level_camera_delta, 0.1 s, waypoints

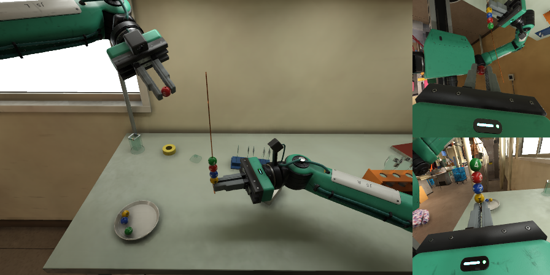R 29 371 329, -99 4 -17, -17 -4 99, 4. L -83 142 370, 57 55 -62, 81 -27 51, 19. Base. Head 1 35. Camera 499, 0 57 82, 100 0 0

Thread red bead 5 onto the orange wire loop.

R500500500499501500496 L527458506480482497497 B500500500 E501500
